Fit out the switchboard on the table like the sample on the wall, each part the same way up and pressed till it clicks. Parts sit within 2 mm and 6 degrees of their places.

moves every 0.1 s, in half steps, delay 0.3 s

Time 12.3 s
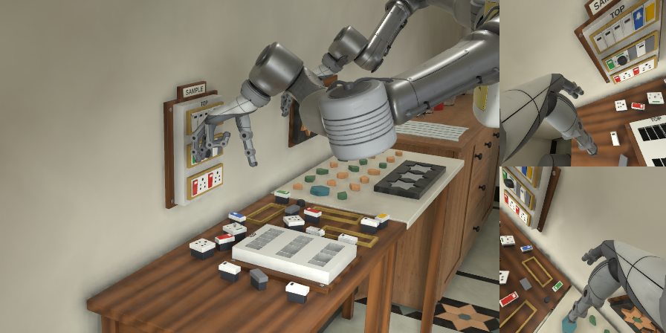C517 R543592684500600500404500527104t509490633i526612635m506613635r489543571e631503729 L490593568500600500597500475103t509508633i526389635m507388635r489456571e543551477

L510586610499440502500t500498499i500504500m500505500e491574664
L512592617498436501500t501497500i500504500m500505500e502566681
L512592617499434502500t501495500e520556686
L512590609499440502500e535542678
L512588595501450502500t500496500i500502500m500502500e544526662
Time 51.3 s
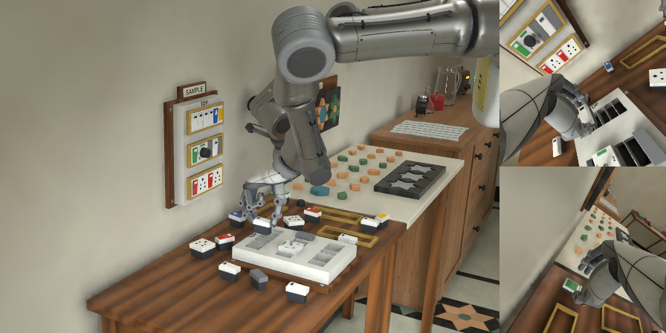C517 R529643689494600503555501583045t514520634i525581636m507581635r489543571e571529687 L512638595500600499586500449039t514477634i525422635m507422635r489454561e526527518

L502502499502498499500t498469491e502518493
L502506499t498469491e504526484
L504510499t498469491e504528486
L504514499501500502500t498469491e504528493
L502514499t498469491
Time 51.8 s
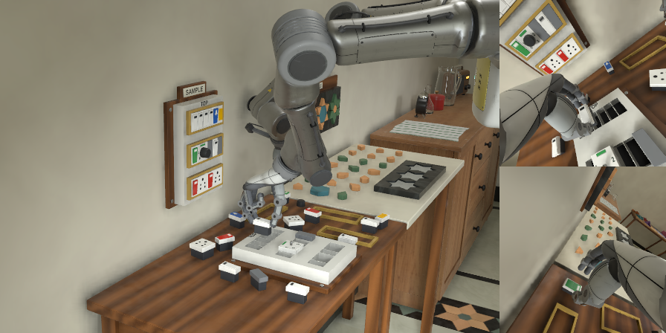C517 R529644689494600503555501583045t514520634i525581636m507581635r489543571e571529687 L512639595500600499586500450039t514478634i526423636m507422635r489454561e526528517

L502514499t498469491
L502518499t498469491
L502520499t498469491
L502520499t498469491
L501516498t498469491
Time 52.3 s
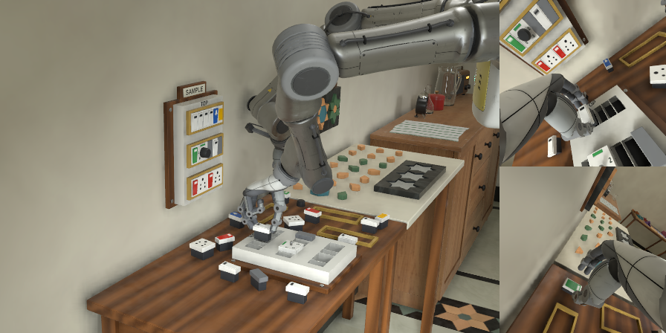C517 R529643689494600503555501583045t514520634i525581636m507581635r489543571e571529687 L512643595499600500586500450039t514478634i526423636m507422635r489454561e527534515

Lt498469491
Lt498469491
R502498499 Lt498469491
Lt498469491
R502502499t501504500i500497500m500497500 Lt498483496i499509498m500508498
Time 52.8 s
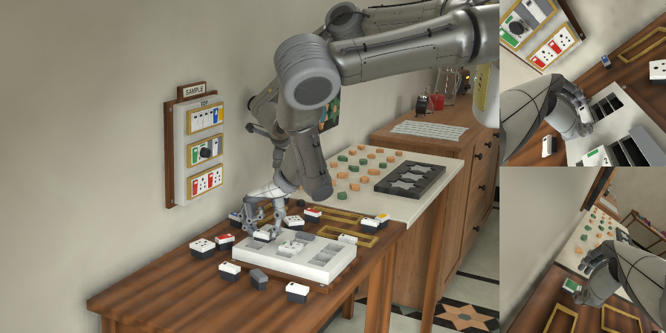C517 R529643689494600503555501583045t514520634i525581636m507581635r489543571e571529687 L512647595499600500586500450039t514478634i526423636m507422635r489454561e528538515

R502510499t501505500i500495500m500495500 Lt500498500i500501500m500501500
R502522499t501505500i500495500m500495500 L501500498t500501500i500499500m500499500
R502532499t501504500i500495500m500495500 L501498498
R502536499t501503500i500495500m500495500 Lt500500499i500499500m500499500
R502530499t500503500i500495500m500495500 L502496499i500499500m500499500
R504520499t501503500i500494500m500495500 L504492499t499504500i500496500m500496500
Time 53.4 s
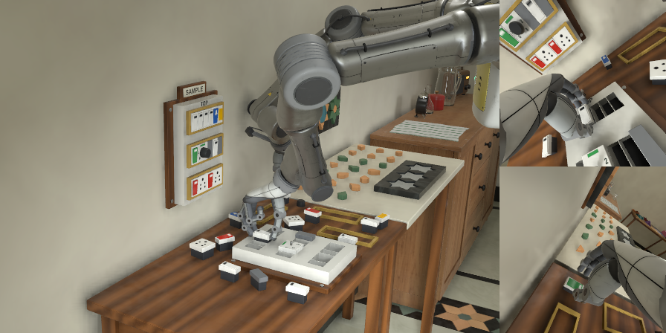C517 R529647690494600503555501583035t514525634i525576636m507576635r489543571e571532686 L512647595499600500586500450043t514480634i526421636m507421635r489454561e527538515

R504512499t501503500i500494500m500495500 L504486499t499507501i500492500m500492500r500502505
Rt501504500i500494500m500495500 L500478500t498509501i500490500m500490500r500501506
R502500499i500494500m500495500 L494470502501500504500t499508500i500490500m500490500r500501506e496478501
Rt500501501i500494500m500495500 L484470509505500509500m500494500r500501506e498488501
Rt500504499i500497499m500498499 L466480520511500516500e502516501
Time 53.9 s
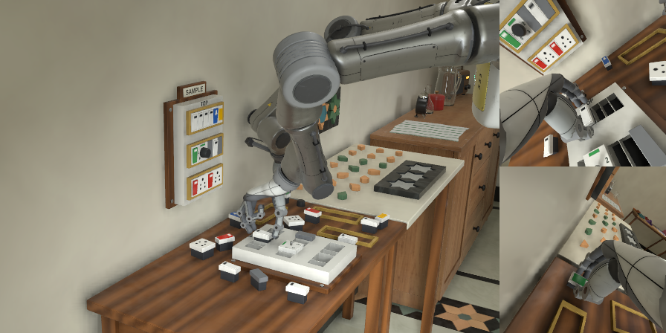C517 R529654690494600503555501583022t515529634i525567636m507568635r489543571e571538684 L512645595499600500586500450055t513485634i526415636m507414635r489455563e527537515

Rt502517495i499493497m500494497r500500498 L461494524512500519500e506532498
Rt503529490i498489495m499489494r500500497 L470502517511500516500r500500501e506534500
R502496499t503531488i497485494m499486493r500500497 L484512509507500510500r500500501
R502492499t503531488i497484494m499485493r500500497 L495524504
R502488499t503530489r500500497 L502530499
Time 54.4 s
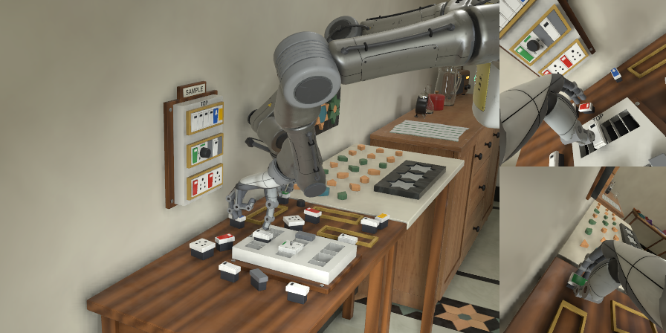C517 R529654690494600503555501583017t515531634i526564636m507565635r489543570e571539684 L504640599488599506586514450069t512491634i526407636m507407635r489457571e527537514

R502484499t503530489r500500497 L503532497
R502482499t503530488r500500497 L502528499
R499484498t503530488r500501497 Lt500499501
R498488499t503530488r500501497 L502516499
R498494501t503530488 L503500497e501504502
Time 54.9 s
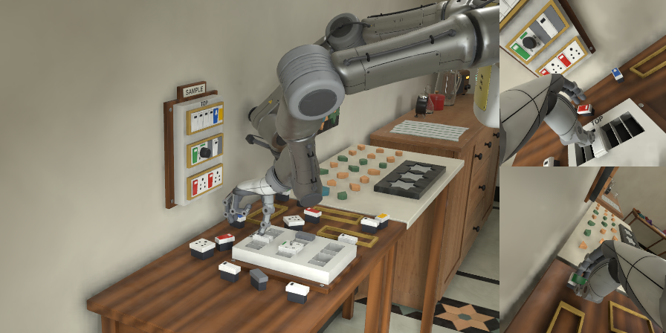C517 R530651690493600503555501583016t516532634i526564635m507565635r489544565e571537685 L503644600486599508585516450069t512492633i526407636m507407635r489457571e529543515

Rt503530488r500501498 L503488497
Rt503530488 L502478499
Rt503530488r500501499 L504474499
Rt503530488r500501499
Rt503530488i496483493
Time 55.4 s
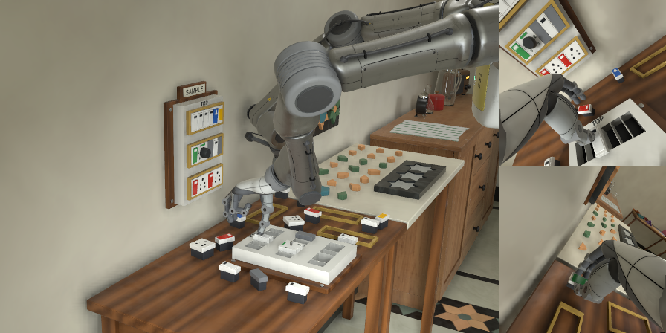C517 R529650690494600503555501583016t516532634i526564636m507565635r489545561e571535685 L502643600486599508585516450069t512491634i526407636m507407635r489457571e528541515

Rt503530488 L502500499
Rt503530488
Rt503530488
R503496497t503530488 Lm500501500
R505490488t503530488 L498492488499502498500t501497500i500503500m500505500
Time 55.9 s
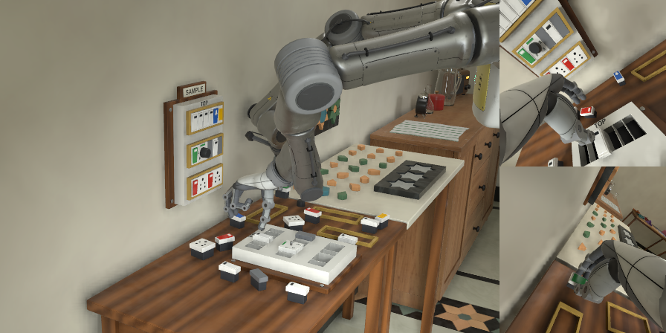C517 R529649690494600503555501583016t516532634i525564636m507565635r489546560e571535686 L503640600485598509585517450069t512491634i526407636m507407635r489457571e528540514

R507484473t503530488 L491486471499506498500t501493500i500507500m500508500
R509470447500502500500t503530488 L481486445499512496500t502490500i500510500m500510500e501474456
R512458421499504498500t503530488 L470490419496518495500t501492500i500505500m500505500e506466436
R513448396499516498500t503530488 L461492399493526492500t501497500i500504500m500504500e513468419
R514448381500530500500t502530488 L457496384493532490500t500501500m500501500e522476408
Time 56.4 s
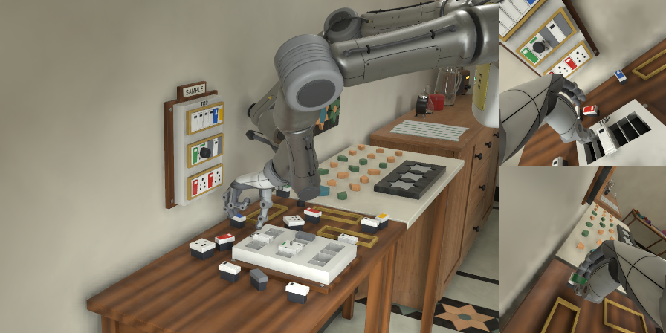C517 R530647686494600503555501583016t516532634i525564636m507565635r489546560e570533685 L501639596486599509584516448058t512487634i526412636m507413635r489457571e528538511

R511458376502548499500t502530488 L453498378493536490500t500494499i499506499m500504499r500500499e529488410
R508470374499564498500t502530488 L454498380491536490500t500499500i500502500m500501500r499500500e534500417
R506486375498574499500t502530488 L458498389491530492500t500496500i500503500m500502500r499500500e532510432
R504496375498578501500t502530488 L465498406494524493500t500501500i500499500m500499500r500500501e527518450
R502500376500578500500t502530488 L476498434495516497500m500499500r501500500e517516472
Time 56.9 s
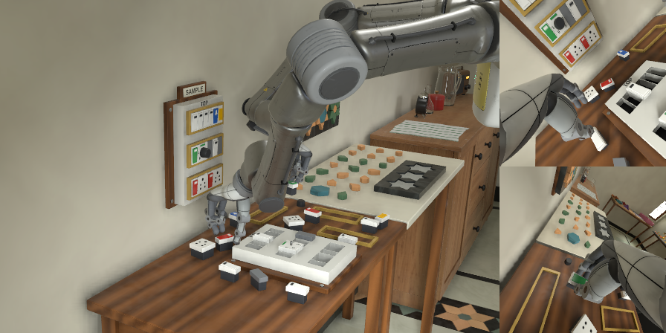C517 R533635657495600506576500565016t516532634i525564636m507565635r489546560e565527676 L490638568495600504567506426044t514479634i526419635m507419635r489457571e533530489

R498500375498580499500t502530489 L485500458495510497500
R494500376498580501500t502530489 L493496483
R492500377498580501500t502530488 L499496496
R488500378498580501500t502530488
R484498377499580502500t502530489i498483494
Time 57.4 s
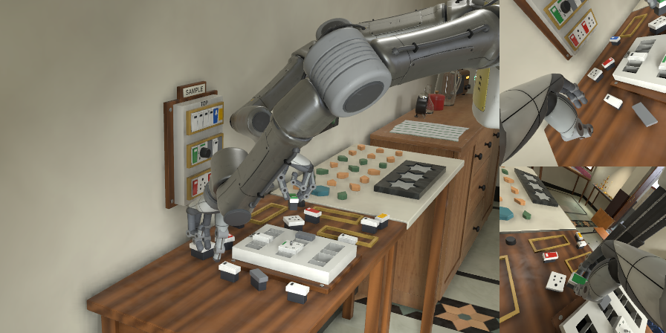C517 R532634623500600508600500499016t516532634i525564636m507565635r489546560e562539662 L483638548500600500553500415045t514480634i526419635m507419635r489457571e539532476

R480498379497580503500t502530489
R478500384497580503500t502530489
R476500401498582501500t502530488
R480498420496582501500t502530488
R487498450497582503500t502530488
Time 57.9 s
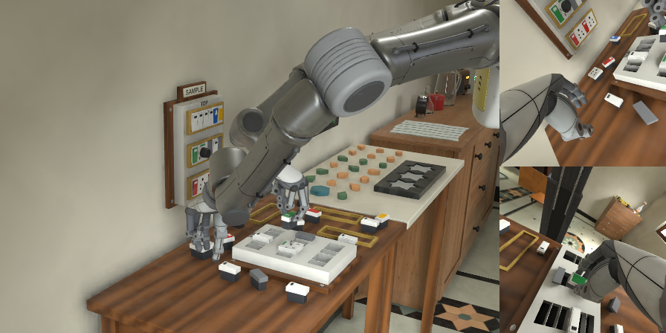C517 R528634590505600507574501432016t516532634i526564636m507565635r489546560e562548652 L483638548500600500554500416045t514480634i526419635m507419635r490457571e539532476

R493498475497580503500t502530488e505488551
R498498492497580503500t502530488e504476555
R500498500499580502500t502530488
R502498501498574501500t502530488
R502500501498566501500t502530488
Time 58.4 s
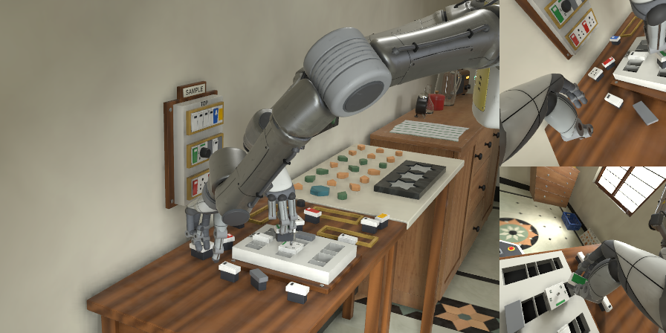C517 R524634574508600502509501400016t516532634i526564636m507565635r489546560e563549656 L483638548500600500554500416045t514480634i526419635m507419635r490457571e539532476

R503508503499550502500t502530488
R503514503499532502500t502530488
R502518501500516500500t502530488
R503516503500506500500t502530488
R503508503t502530488
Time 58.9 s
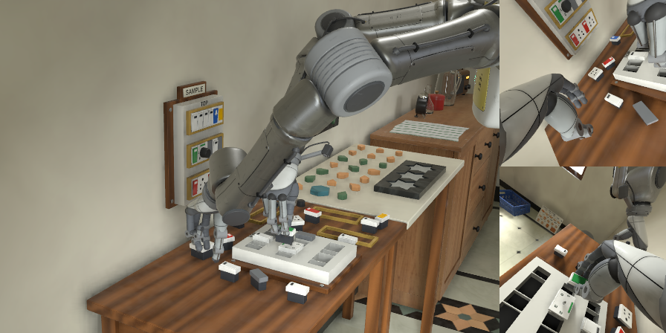C517 R524636574507600497452500412016t516532634i526564636m507565635r489546560e560534660 L483638548500600500554500416045t514480634i526419635m507419635r490457571e539532476

Rt502530488
Rt502530488
Rt502530488
Rt502530488
Rt502530488
Rt502530488
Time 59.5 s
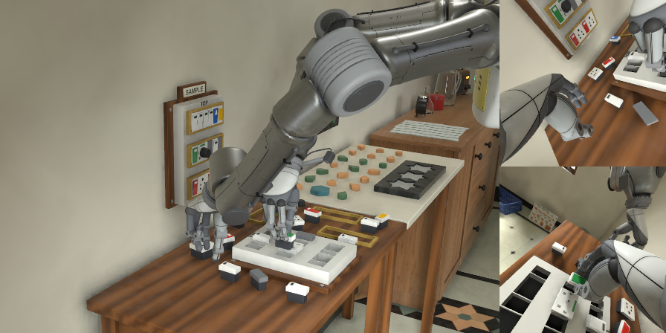C517 R523639574507600496448500414016t516532634i526564636m507565635r489546560e559533658 L483638548500600500554500416045t514480634i526419635m507419635r490457571e539532476

R505498503t502530489i496483493m499486494 L503496503
Rt502530489
Rt502530488 L505498503
Rt502530488
Rt502530488
Rt502530488
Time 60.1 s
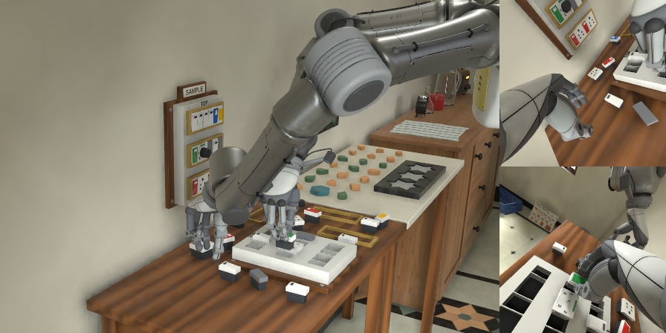C517 R524639574507600496448500414016t516532634i525564636m506565635r489546560e559533658 L483638548500600500554500416045t514480634i526419635m507419635r490457571e539532476

Rt502530488
Rt502530488
Rt501530488
Rt501530488
R502498501t501530488
R503500503498500501500t501530488
R501504504t501530488
R503510503t501530488
R502512501t501530488
R502514499t501530488
R502512499t501530488
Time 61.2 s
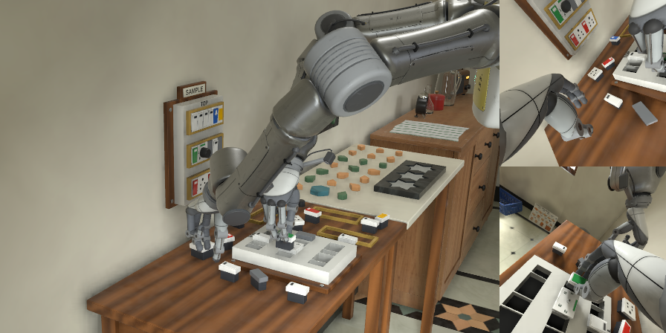C517 R524640574507600495448499414016t516532634i525564636m506565635r489546560e560535659 L483638548500600500554500416045t514480634i526419635m507419635r490457571e539532476

R504508501t501530488
R504508501t501530488
R502508501t501530488
R502504501t501530488
R502500501t501530488
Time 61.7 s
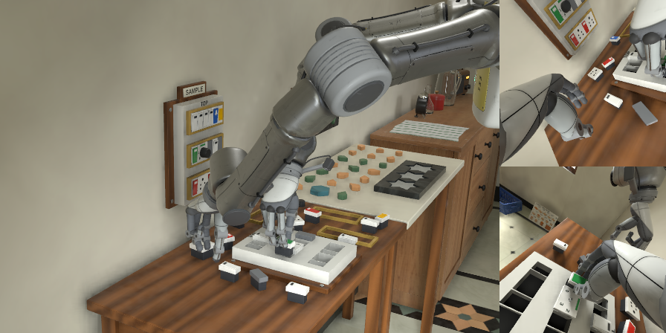C517 R523643574507600495448499414016t516532634i525564636m506565635r489546560e561539659 L483638548500600500554500416045t514480634i526419635m507419635r490457571e539532476

Rt501530488
Rt500530488
R502498501t500530488
Rt500518494i498490496m500491496
Rt500503499i500498499m500498499
R502496501t500499500i500501500m500501500
R502494501
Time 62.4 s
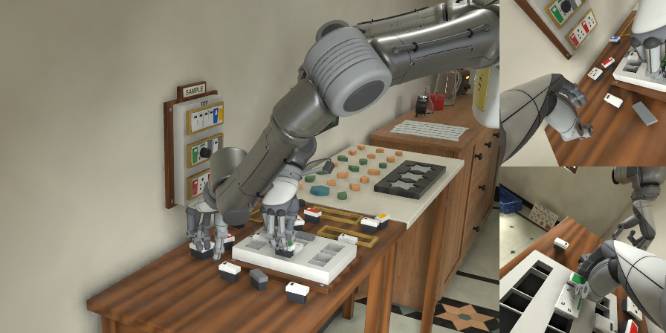C517 R524645574507600495448499414016t516532634i525564636m506565635r489546560e561540659 L483638548500600500554500416045t514480634i526419635m507419635r490457571e539532476

Ri500501500m500501500
R504494501t500500499i500501500m500501500
R504492501t500497500i500504500m500504500
R502488501t499493500i500510500m500508500r500498504
R502482499t499491500i500511499m500511499r500499506
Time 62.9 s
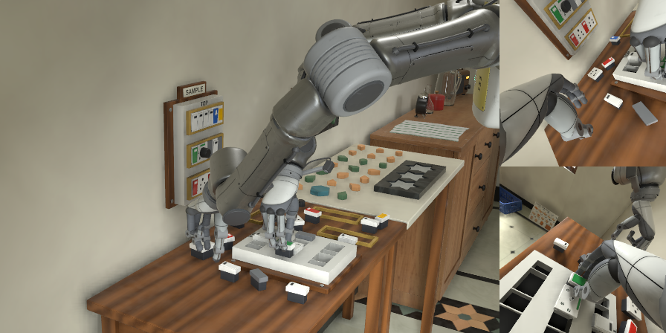C517 R523644574507600495448499414021t515530634i525566636m507567636r489546560e561540659 L483638548500600500554500416045t514480634i526419635m507419635r490457571e539532476

R501474498499500502500t499491500i500511499m500511499r500499506
R500472494496500507500t499495500i500507500m500507500r500499506
R493480483489498514500t500499500r500499505
R491490476487498519500i500501500r500499504
R490498480489500518500
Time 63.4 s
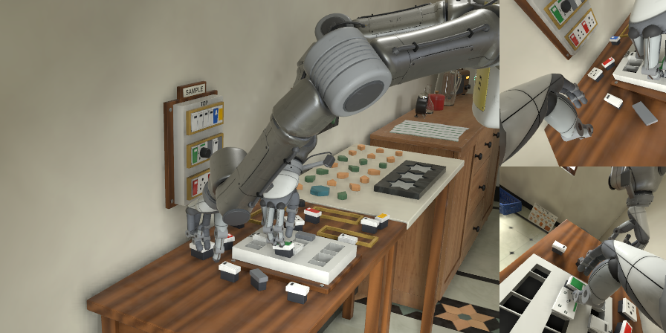C517 R523640574505600495448498414044t514520634i525579635m507580635r489545566e560536659 L483638548500600500554500416045t514480634i526419635m507419635r490457571e539532476

R493504483491500513500
R500516492494500508500
R504526499
R504534501
R504538501t500499501
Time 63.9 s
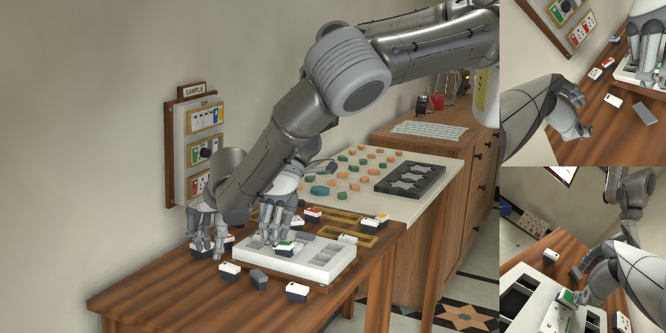C517 R520639568492599486450483415045t514520634i525581635m507581636r489543571e561541660 L483638548500600500554500416045t514480634i526419635m507419635r490457571e539532476

R503536503
R502538499t499496502
Rt499494502
R502518499t499493502
R502504499497498503500t499493503
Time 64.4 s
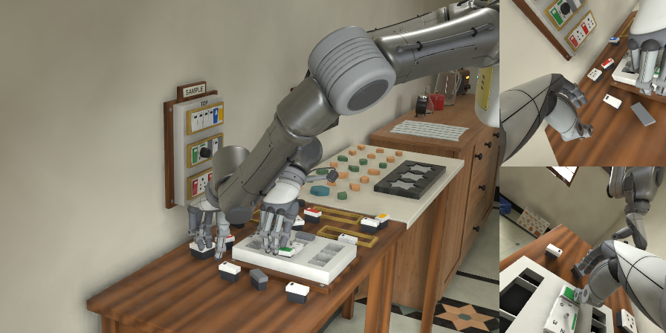C517 R520645568492599486450484415041t514524633i525581635m507581636r489543571e563547660 L484638548500600500554500416045t514480634i526419635m507419635r490457571e539532476

R502490499t498492503
R502480501t498491502
R505478503
Rt500501499
R508492500t501504499
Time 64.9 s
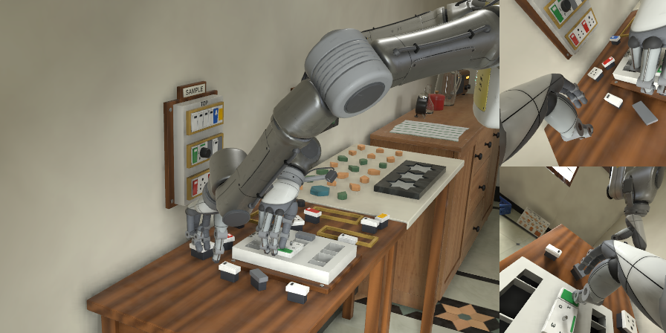C517 R519644568492599486450484415047t513519636i525581635m507581636r489543571e563546660 L482639548500600500554500416045t514480634i526419635m507419635r490457571e539533476

Rt501504499
hold
R502496499t500498499i500503500m500503500 L502498506
R502488501t499494499i500506500m500506499 L503498518
R506482507500502500500t499491500i500509501m500509500 L505498538
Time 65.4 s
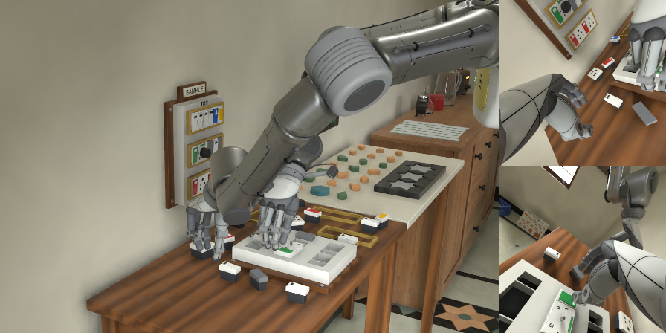C517 R520641568491598485451483415046t513520635i525581635m507581636r489543571e563544661 L483638548500600500554500416045t514480634i526419635m507419635r490457571e539532476

R510480518500510500500t499491500i500509500m500509500 L509496566
R517482535502520499500 L513496592
R526488565503536497500e483414484 L512496611
R534494592503552497500e494436508 L513498621
R538498614505566496500e509466543 L515496627
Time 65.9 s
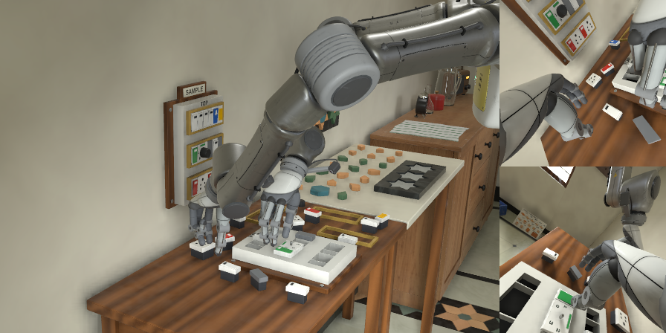C517 R521638570491599486446483418065t512510634i526592636m507592635r489543571e561538661 L484638558500600500554500416045t514480634i526419635m507419635r490457571e536531482

R542500625507574494500e522500573 L517496625
R545502629506576492500e541536601 L515496612
R546502626504576493500e557562614 L511500593
R546500624504576493500e569570611 L508502569
R546504624502576493500e562552590 L508512539
